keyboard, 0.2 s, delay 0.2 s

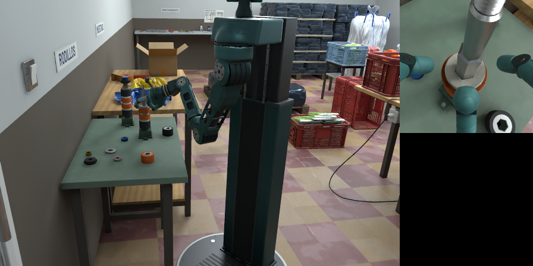R -253 483 1589, -55 67 49, 80 27 53, 63, tips 0 -49 147, 42 24 152, 19 -11 99. Base. Camera 636, 1 36 93, 100 -2 0

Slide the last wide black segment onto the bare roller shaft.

> d7 r5 s3 x1 thumb 0 2 -1
